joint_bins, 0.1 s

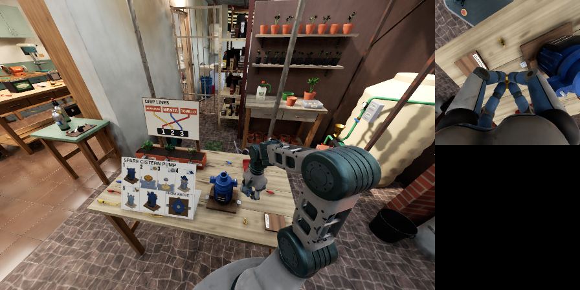R joints 75 -72 0 127 0 53 8, 392 -175 164, 0 0 -100, 98 -19 0, 11, tips 0 -16 157, 14 0 157, 0 14 157, -16 0 157. Torso joints 574. Base. Camera 22 134 782, 77 -27 -58, -33 -94 0

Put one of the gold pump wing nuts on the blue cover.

123 130 125 122 128 137 146 0 128 128 128 128 128 128 128 128 128 128 128 128 128 128 128 128
